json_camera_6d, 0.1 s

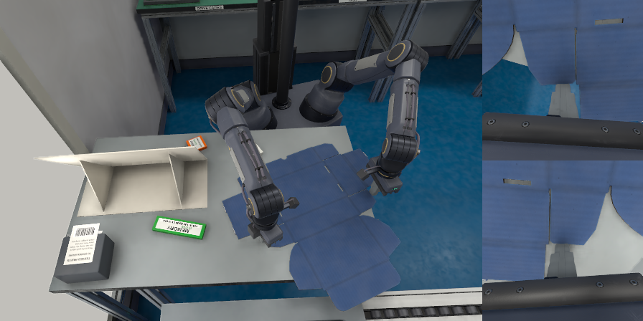R 65 230 918, 2 59 81, 53 68 -51, 0. L 429 100 999, 4 59 81, -24 -78 58, 0. Base. Camera 891, -4 -59 -81
{"right": {"position": [0.065, 0.230, 0.918], "rotation": [0.850, -0.437, 0.294, 0.526, 0.679, -0.512], "gripper": 0.000}, "left": {"position": [0.429, 0.100, 0.999], "rotation": [-0.970, 0.219, -0.110, -0.241, -0.777, 0.581], "gripper": 0.000}, "base": [0.000, 0.000, 0.000]}

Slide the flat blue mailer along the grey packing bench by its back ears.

{"right": {"position": [0.103, 0.228, 0.920], "rotation": [0.806, -0.494, 0.327, 0.591, 0.639, -0.493], "gripper": 0.000}, "left": {"position": [0.447, 0.078, 1.014], "rotation": [-0.949, 0.275, -0.156, -0.314, -0.761, 0.568], "gripper": 0.001}, "base": [0.000, 0.000, 0.000]}
